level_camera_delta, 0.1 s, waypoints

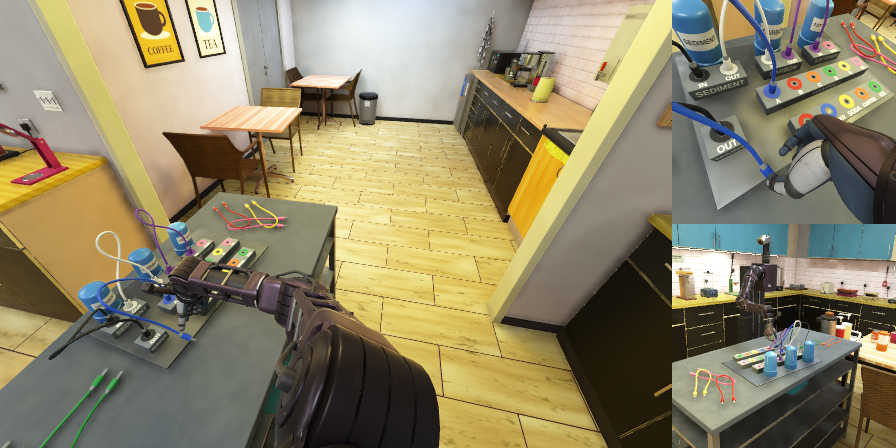R -389 618 398, -24 86 -44, -24 39 89, 16, tips 13 20 104, 13 59 106, 5 37 63, -8 34 56, -17 33 50. Base. Head -78 37. Camera 684, 0 60 80, 100 0 0

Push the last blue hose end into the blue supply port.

R497514497500501499499t500500500i500500500m500500499r500499499l500500500 B500500500 E502500
